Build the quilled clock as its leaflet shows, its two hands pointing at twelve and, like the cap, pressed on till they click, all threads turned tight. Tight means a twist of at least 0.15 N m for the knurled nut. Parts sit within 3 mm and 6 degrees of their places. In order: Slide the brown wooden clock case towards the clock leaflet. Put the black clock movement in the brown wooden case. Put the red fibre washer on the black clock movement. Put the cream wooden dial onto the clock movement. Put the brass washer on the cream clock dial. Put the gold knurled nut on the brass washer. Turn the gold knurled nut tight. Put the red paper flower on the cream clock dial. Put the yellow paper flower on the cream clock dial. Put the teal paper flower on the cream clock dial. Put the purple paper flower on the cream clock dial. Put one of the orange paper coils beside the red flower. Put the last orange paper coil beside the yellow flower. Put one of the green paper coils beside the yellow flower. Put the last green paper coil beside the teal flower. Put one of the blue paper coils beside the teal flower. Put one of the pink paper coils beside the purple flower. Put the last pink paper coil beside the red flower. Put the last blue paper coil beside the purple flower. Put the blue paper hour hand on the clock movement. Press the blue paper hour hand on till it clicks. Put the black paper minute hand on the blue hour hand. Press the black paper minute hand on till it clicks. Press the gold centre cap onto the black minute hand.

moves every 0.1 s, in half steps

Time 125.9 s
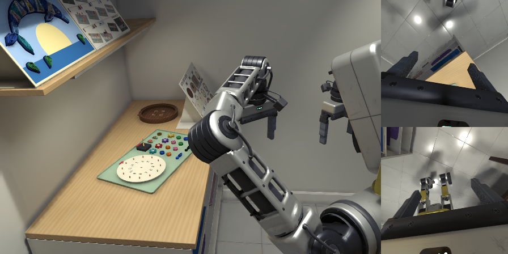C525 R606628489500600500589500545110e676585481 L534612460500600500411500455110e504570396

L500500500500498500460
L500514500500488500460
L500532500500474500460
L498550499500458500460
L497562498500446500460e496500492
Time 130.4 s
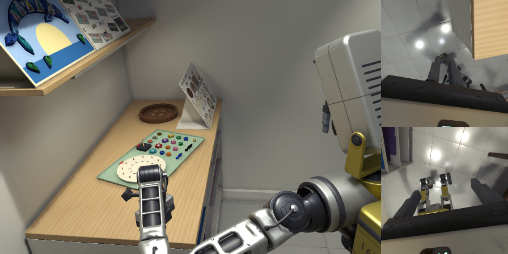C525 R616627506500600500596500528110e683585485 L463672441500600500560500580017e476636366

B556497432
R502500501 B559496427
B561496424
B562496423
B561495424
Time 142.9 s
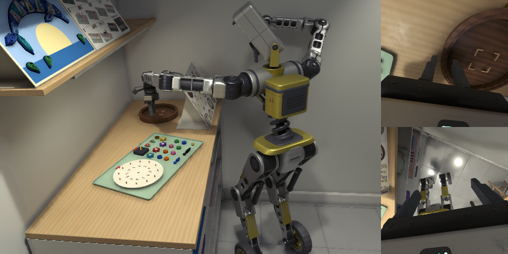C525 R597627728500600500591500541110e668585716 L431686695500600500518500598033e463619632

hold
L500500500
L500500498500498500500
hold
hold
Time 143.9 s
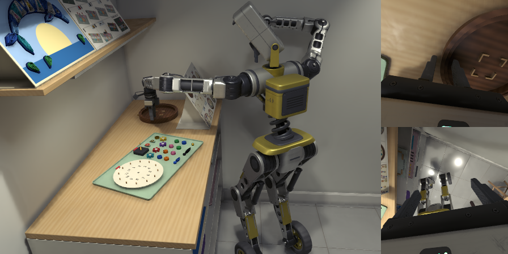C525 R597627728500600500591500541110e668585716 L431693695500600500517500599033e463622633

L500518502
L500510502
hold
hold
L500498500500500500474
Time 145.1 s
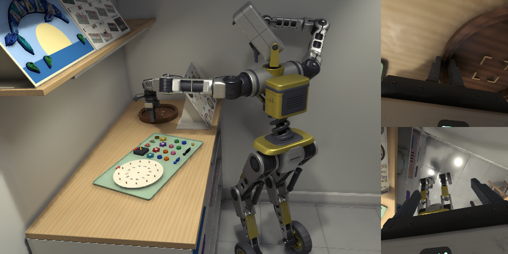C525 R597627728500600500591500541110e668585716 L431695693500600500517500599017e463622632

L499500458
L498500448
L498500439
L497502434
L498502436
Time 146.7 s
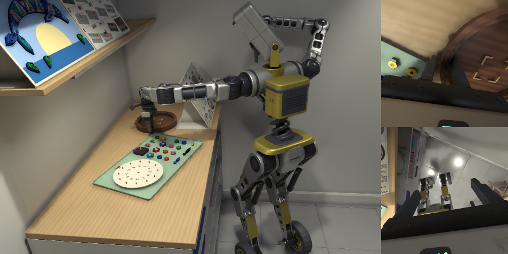C525 R597627728500600500591500541110e668585716 L430696664500600501517499599034e463624602

hold
hold
hold
hold
L500474500
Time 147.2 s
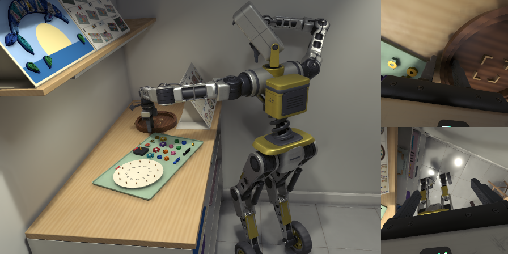C525 R597627728500600500591500541110e668585716 L430695664500600500517500599034e463624602

L499448496
L496432474500506500500
L493428446498512500533
L488448415498516500500
L484472389500518500500
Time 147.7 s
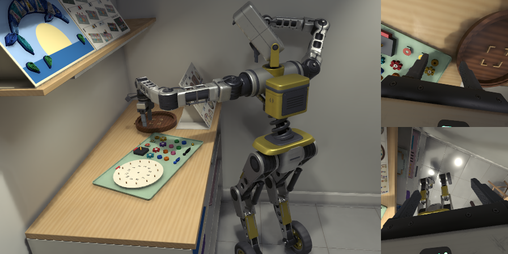C525 R598627728500600500591500541110e668585716 L428679650500600500526500596067e466625591

L484490377500518500500e539538417
L484498377500518500500e541544427
L486504387500518498500
L486508399498516498500
L489512417498512500500
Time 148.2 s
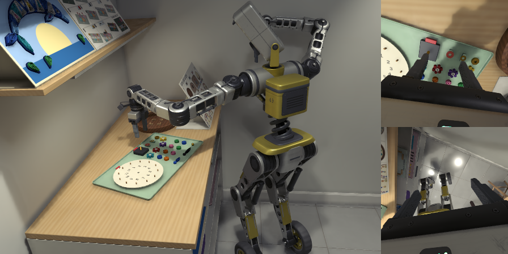C525 R597627728500600500591500541110e668585716 L425679619500600500542500591067e476634572

L492516435498510500500
L493518457500508500500
L496520474500504500500
L498514488
hold
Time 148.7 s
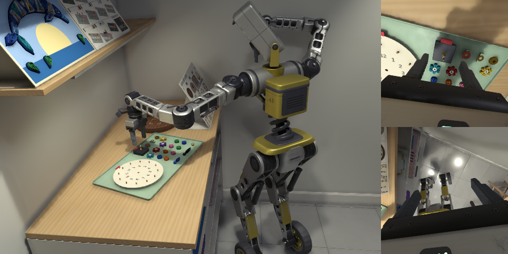C525 R597627728500600500591500541110e668585716 L423683610500600500546500589067e481636567

hold
L500518500500502500500e502508500
L500536498e504508497
L499546496e504508497
L500546498
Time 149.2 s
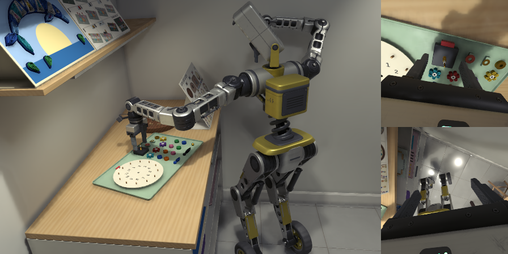C525 R597627728500600500591500541110e668585716 L423691610500600500547500588067e481637567

L500538500
L500526500
L500512500
hold
hold
L500500500500500500481
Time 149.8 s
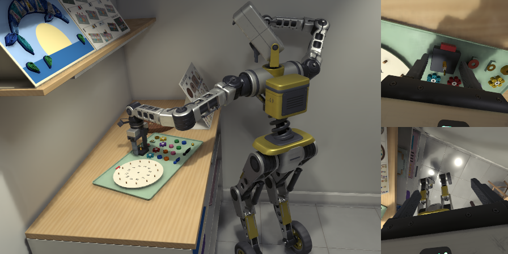C525 R597627728500600500591500541110e668585716 L423696610500600500547500588067e481637567

hold
hold
hold
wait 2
L500478500
L501456504
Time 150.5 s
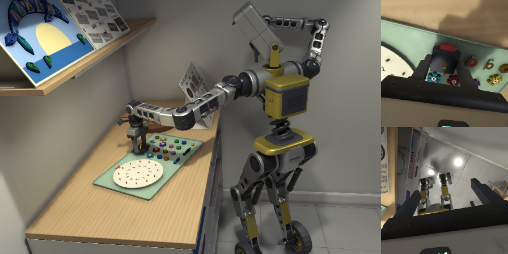C525 R597627728500600500591500541110e668585716 L423693610500600500547500588055e481637567

L504446526500496500500
L509446553500494500500e481494521
L511464583498492500500e468486538
L515484605500488500500e459474549
L518494613500488500500e459472557
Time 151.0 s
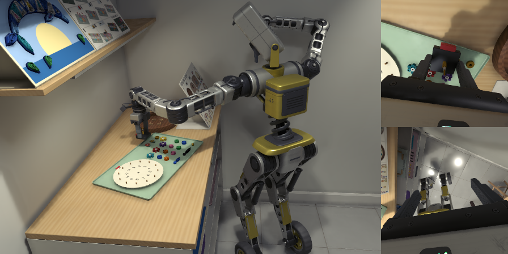C525 R597628728500600500591500541110e668585716 L426683630500600500539500592055e475633574

L516496615500488500500
L516498615502488500500
L518502615502488500500
L518500615500488500500
L516500613500488500500
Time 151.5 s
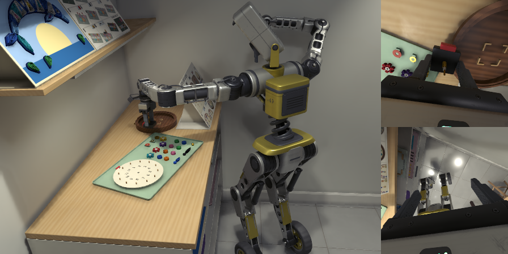C525 R597627728500600500591500541110e668585716 L431683662500600499529501596055e464623596

L516500613502488500500e483466598
L515502609502488502500
L514504599500490502500
L514512585500490500500
L510524561502492500500
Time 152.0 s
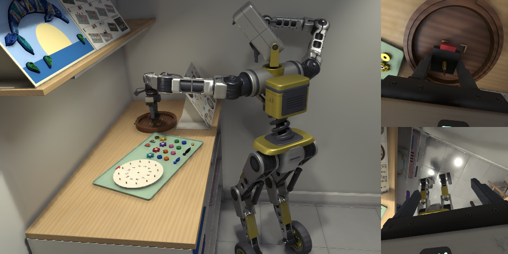C525 R597628728500600500591500541110e668585716 L435685689500600499518500598055e462618622

L504534536
L501534516500498500500
L501526506
L500514500
hold
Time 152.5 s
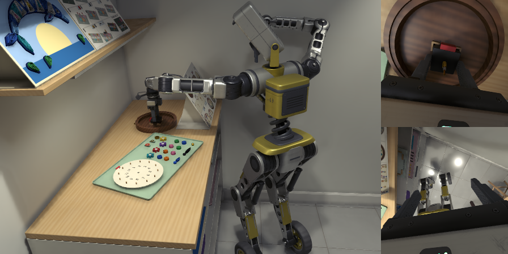C525 R597627728500600500591500541110e668585716 L435692692500600500517500599055e463620628

L500500498
hold
L500500500502500500500
L500498500507500493500
L500498500510500486500
L500502500508500489500
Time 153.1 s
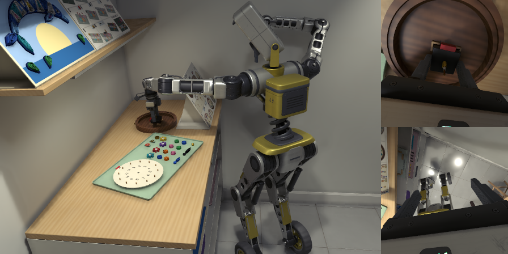C525 R597627728500600500591500541110e668585716 L435692692507600505517494598055e462621627

L500504500
L498502498502500498500
L495502497
L495506497496500503500
L498508498493500507500
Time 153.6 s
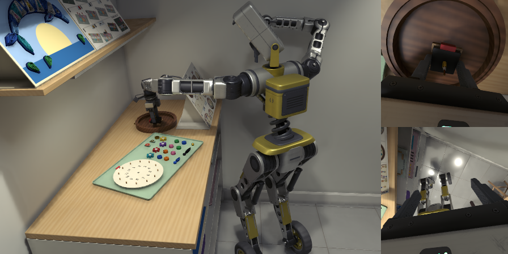C525 R598627728500600500591500541110e668585716 L435693692507600504517495598055e462622626

L500508500493500509500
L500506500495500509500
L500506502495500507500
L500506502497500505500
hold
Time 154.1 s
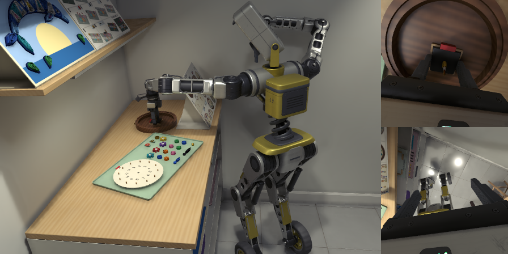C525 R597627728500600500591500541110e668585716 L435695692500600500517500599055e462621628

L500502500500500502500
hold
hold
L500500500500500500510
L500500500500500500506
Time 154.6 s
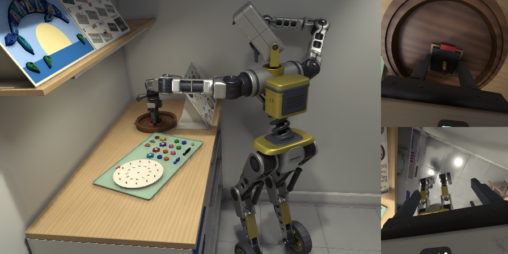C525 R597627728500600500591500541110e668585716 L435695692500600500517500599065e462621628

hold
hold
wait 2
L502478500
L502454498
L498434490e499470484
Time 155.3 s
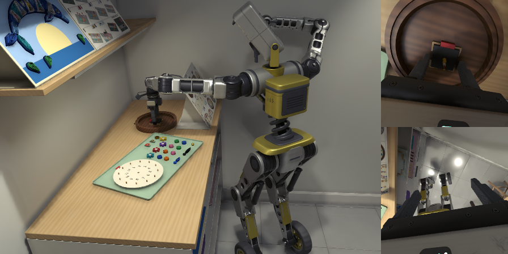C525 R597627728500600500591500541110e668585716 L435690692500600500517500599061e462620627

L496428474500502500469e498472472
L494446438500504500500
L492474400498504500500
L489492384498506498500
L489498384500506498500
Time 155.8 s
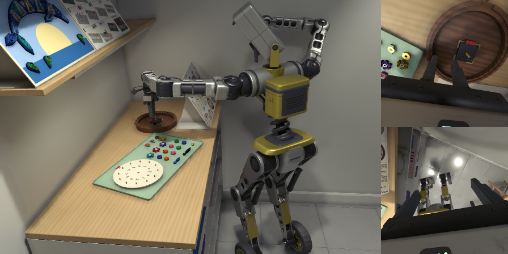C525 R597627728500600500591500541110e668585716 L433678672500600500520500598030e462619606

L490500384500506500500
L489502384500506500500
L490504386500506498500
L490506388498506498500
L492514400498506500500e538542435
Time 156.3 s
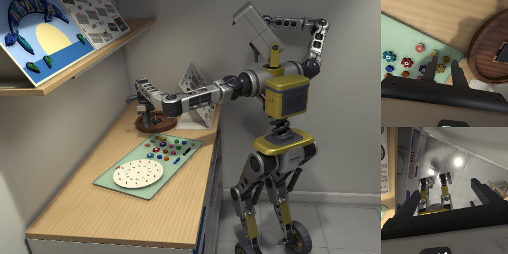C525 R597627728500600500591500541110e668585716 L431679640500600500526500597030e471630580

L493524416e534538450
L494534438500502500500
L497542458500504500500
L498538478
L499528492
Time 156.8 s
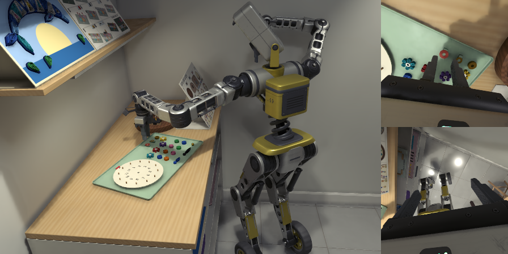C525 R597627728500600500591500541110e668585716 L430688625500600501529500596030e478636571

L500516498
hold
hold
hold
L500516500
